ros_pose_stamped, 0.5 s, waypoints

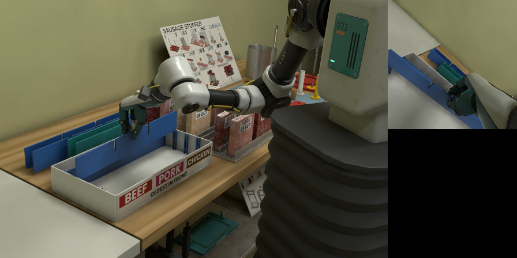R 348 -432 120, 4 -9 -100, 57 -82 9, 0, tips 14 40 124, 22 53 125, 4 52 125, -10 38 58, -22 42 51. Base. Camera 723 692 638, -41 -83 -39, -91 42 6
pose: {position: {x: 0.3483, y: -0.4316, z: 0.1204}, orientation: {x: 0.954, y: 0.297, z: 0.004, w: 0.048}}
gripper: {position: 0.0000}
thumb: {thumb_x: 0.0140, thumb_y: 0.0396, thumb_z: 0.1242}
index: {index_x: 0.0224, index_y: 0.0535, index_z: 0.1252}
middle: {middle_x: 0.0043, middle_y: 0.0522, middle_z: 0.1250}
ring: {ring_x: -0.0097, ring_y: 0.0383, ring_z: 0.0580}
little: {little_x: -0.0220, little_y: 0.0422, little_z: 0.0506}
base: {forward: 0.0000, left: 0.0000, turn_left: 0.000}

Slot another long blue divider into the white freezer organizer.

pose: {position: {x: 0.3471, y: -0.4328, z: 0.1140}, orientation: {x: 0.954, y: 0.296, z: 0.021, w: 0.043}}
thumb: {thumb_x: 0.0155, thumb_y: 0.0635, thumb_z: 0.1133}
index: {index_x: 0.0204, index_y: 0.0412, index_z: 0.1198}
middle: {middle_x: 0.0047, middle_y: 0.0408, middle_z: 0.1191}
ring: {ring_x: -0.0099, ring_y: 0.0388, ring_z: 0.0578}
little: {little_x: -0.0216, little_y: 0.0422, little_z: 0.0505}
